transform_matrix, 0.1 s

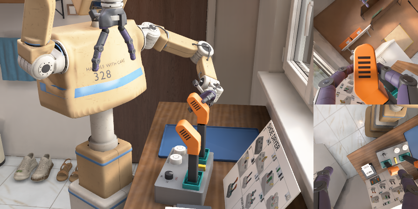R 342 -224 1364, 0 0 -100, 0 100 0, 126, tips 0 -74 146, 0 74 147. L 403 126 1131, 29 -95 13, -70 -30 -65, 34, tips 0 26 145, 0 -25 146. Base. Camera 1060 -907 1626, -59 71 -38, 77 64 -1
right matrix: -1.000 0.000 -0.001 0.342 0.000 1.000 0.000 -0.224 0.001 0.000 -1.000 1.364; gripper: 0.126; thumb: 0.000 -0.074 0.146; index: 0.000 0.074 0.147
left matrix: -0.653 -0.699 0.291 0.403 -0.096 -0.305 -0.948 0.126 0.751 -0.647 0.132 1.131; gripper: 0.034; thumb: 0.000 0.026 0.145; index: 0.000 -0.025 0.146
base: 0.000 0.000 0.000

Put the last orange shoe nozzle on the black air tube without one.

left matrix: -0.655 -0.696 0.295 0.403 -0.103 -0.304 -0.947 0.125 0.749 -0.650 0.128 1.130; gripper: 0.019; thumb: 0.000 -0.002 0.133; index: 0.000 0.015 0.126
